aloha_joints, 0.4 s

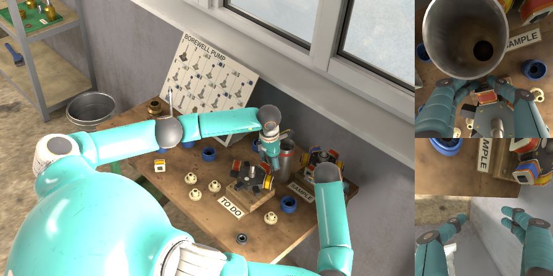R joints 64 55 -28 95 48 -86 34, 633 -289 847, 45 -2 -89, 89 6 45, 62, tips 0 -40 145, 12 39 147, -12 39 147. L joints 100 10 -47 43 -129 90 -73, 645 -46 848, 19 0 -98, -49 -87 -9, 11, tips 0 15 145, 12 -13 146, -12 -14 146. Torso joints 417. Base. Camera -321 -591 1960, 56 48 -67, 65 -76 0
[1.740, 0.176, -0.812, 0.757, -2.253, 1.577, -1.274, 0.09, 0.000, 0.015, 0.145, 0.012, -0.013, 0.146, -0.012, -0.014, 0.146, 1.109, 0.957, -0.484, 1.656, 0.844, -1.494, 0.596, 0.49, 0.000, -0.040, 0.145, 0.012, 0.039, 0.147, -0.012, 0.039, 0.147, 0.417, 0.000, 0.000, 0.000]

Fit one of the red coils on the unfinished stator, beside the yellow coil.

[1.704, 0.211, -0.816, 0.865, -2.249, 1.624, -1.226, 0.10, 0.000, 0.016, 0.146, 0.012, -0.014, 0.146, -0.012, -0.014, 0.146, 1.108, 0.959, -0.483, 1.665, 0.843, -1.498, 0.601, 0.49, 0.000, -0.039, 0.145, 0.012, 0.040, 0.147, -0.012, 0.039, 0.147, 0.417, 0.000, 0.000, 0.000]
